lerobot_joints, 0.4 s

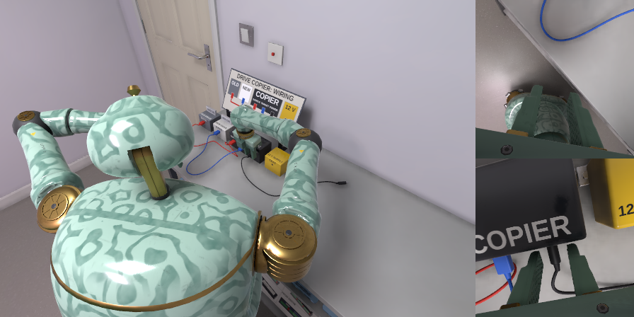R joints 104 11 -102 66 114 -95 119, 629 -76 55, 14 -9 -99, -56 -83 0, 30. L joints 125 53 -110 129 114 -78 99, 446 171 137, 18 -20 -96, 1 -98 21, 30. Torso joints 233. Base. Camera -153 -223 779, 71 18 -68, 20 -98 -5
{"right_j1.pos": 103.5, "right_j2.pos": 10.6, "right_j3.pos": -101.9, "right_j4.pos": 65.7, "right_j5.pos": 114.4, "right_j6.pos": -95.0, "right_j7.pos": 119.3, "right_grip.pos": 27, "left_j1.pos": 125.3, "left_j2.pos": 53.3, "left_j3.pos": -110.3, "left_j4.pos": 129.2, "left_j5.pos": 114.0, "left_j6.pos": -78.1, "left_j7.pos": 98.8, "left_grip.pos": 27, "t1.pos": 233.1, "forward.pos": 0.0, "left.pos": 0.0, "turn_left.pos": 0.0}

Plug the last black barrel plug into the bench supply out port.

{"right_j1.pos": 106.5, "right_j2.pos": 12.1, "right_j3.pos": -101.6, "right_j4.pos": 68.6, "right_j5.pos": 117.4, "right_j6.pos": -97.7, "right_j7.pos": 122.3, "right_grip.pos": 27, "left_j1.pos": 125.3, "left_j2.pos": 53.3, "left_j3.pos": -110.3, "left_j4.pos": 129.3, "left_j5.pos": 114.0, "left_j6.pos": -78.1, "left_j7.pos": 98.9, "left_grip.pos": 27, "t1.pos": 233.0, "forward.pos": -0.1, "left.pos": 0.0, "turn_left.pos": 0.0}
